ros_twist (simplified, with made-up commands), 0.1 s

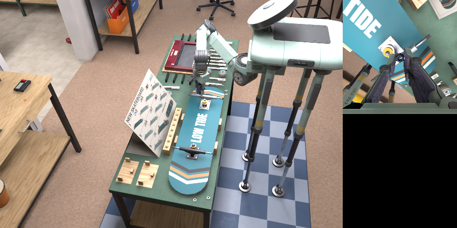R 460 169 162, 1 -1 -100, 75 -66 1, 16. Base. Camera 241 1451 1346, 21 -66 -72, -97 -24 -7

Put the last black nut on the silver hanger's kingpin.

twist: {linear: {x: -0.071, y: 0.087, z: -0.031}, angular: {x: 0.00, y: 0.03, z: 0.64}}
gripper: {position: 0.000}
cmd_vel: {linear: {x: 0.000, y: 0.000}, angular: {z: 0.00}}
